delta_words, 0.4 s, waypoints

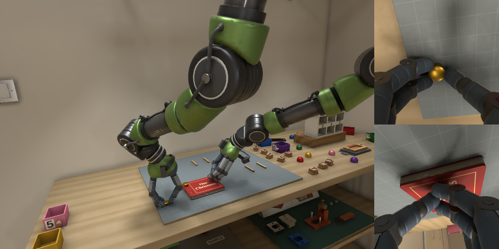R 70 373 706, -60 79 -16, 19 -5 -98, 0, tips 0 -5 144, 12 3 144, -12 4 146. L -94 390 596, 0 100 0, 99 0 17, 11, tips 0 17 145, 12 -12 146, -12 -11 147. Base. Camera 415, -2 24 97, 100 7 0

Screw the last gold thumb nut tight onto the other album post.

R right 2 down 3 tipaway 0t500501499i500502501m500500499 L right 11 up 31 away 4 tipaway 6 ccw 9 tipleft 3 close 11t500495498i500502499m500504499 B500500500
